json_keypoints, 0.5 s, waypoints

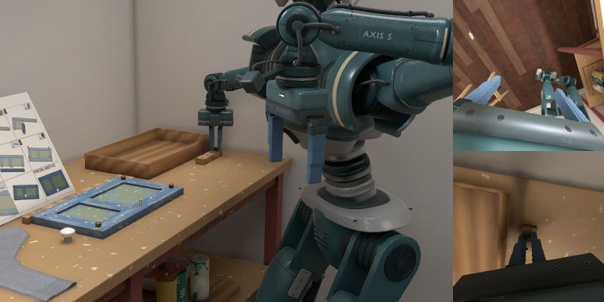R -11 -712 34, 0 1 -100, -88 47 0, 12. L 311 379 303, 0 0 -100, 0 -100 0, 110. Base. Camera 788 1228 583, -38 -89 -26, -92 39 1
{"right": {"points": [-10.5, -712.8, 154.3, 3.5, -719.5, 34.2, -24.7, -704.6, 34.3]}, "left": {"points": [310.5, 379.0, 423.3, 310.5, 314.0, 303.3, 310.5, 444.0, 303.4]}, "base": [0.0, 0.0, 0.000]}

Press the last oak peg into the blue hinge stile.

{"right": {"points": [-1.6, -706.5, 190.9, 7.1, -710.7, 70.9, -10.6, -701.4, 70.9]}, "left": {"points": [310.5, 379.1, 423.3, 310.4, 314.2, 303.2, 310.5, 444.2, 303.3]}, "base": [0.1, 0.1, 0.000]}
